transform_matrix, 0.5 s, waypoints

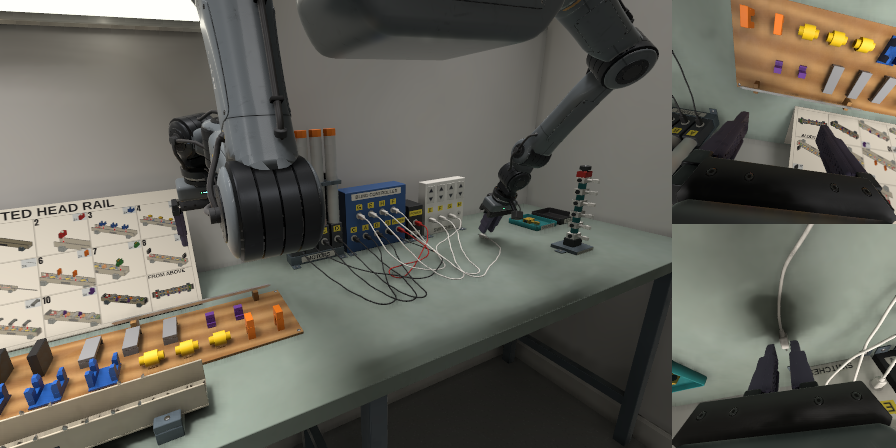R 363 -570 41, 43 -5 -90, 12 99 0, 20. L 314 290 203, 25 0 -97, 0 100 0, 94. Base. Camera -411 326 428, 87 -39 -31, -42 -91 -5
right matrix: -0.894 0.121 0.431 0.363 0.109 0.993 -0.053 -0.570 -0.435 0.000 -0.901 0.041; gripper: 0.020
left matrix: -0.969 -0.002 0.248 0.314 -0.003 1.000 -0.003 0.290 -0.248 -0.004 -0.969 0.203; gripper: 0.094
base: 0.000 0.000 0.000

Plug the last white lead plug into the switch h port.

right matrix: -0.892 0.139 0.430 0.367 0.125 0.990 -0.062 -0.570 -0.435 -0.001 -0.901 0.019
left matrix: -0.969 -0.002 0.248 0.314 -0.003 1.000 -0.004 0.290 -0.248 -0.004 -0.969 0.203
